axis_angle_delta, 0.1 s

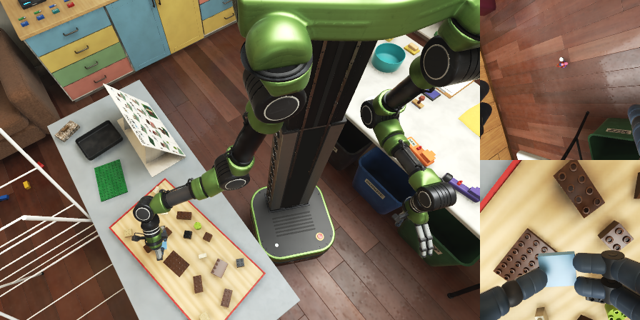R 190 -661 874, 4 0 -100, -100 5 -4, 21, tips 0 -19 128, 12 19 130, -12 19 130. L 371 235 1032, 55 3 -84, -84 -5 -55, 126, tips 0 75 145, 12 -74 147, -12 -73 147. Base. Camera 528 -363 2107, -47 6 -88, 18 98 -3

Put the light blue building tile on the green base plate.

right position: 0.0 0.0 0.0; rotation: 0.38 -0.92 -0.03 0.1; gripper: 0.6; thumb: 0.0 0.3 -0.1; index: 0.0 -0.2 -0.1; middle: 0.0 -0.2 -0.1
left position: 0.0 0.0 0.0; rotation: -0.15 -0.99 0.01 0.1
base: -1.3 -0.5 0.3
